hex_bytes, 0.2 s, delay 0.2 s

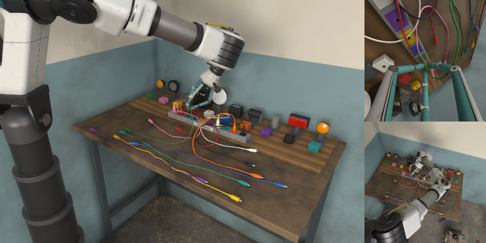R 27 525 1172, -52 84 14, -84 -53 7, 7, tips 0 -10 198, 10 6 199, -8 4 198. Base. Camera 608, -1 46 89, 100 1 0

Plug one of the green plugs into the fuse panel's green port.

80B7DE83E800800800F27800800800800800800800800800800800800
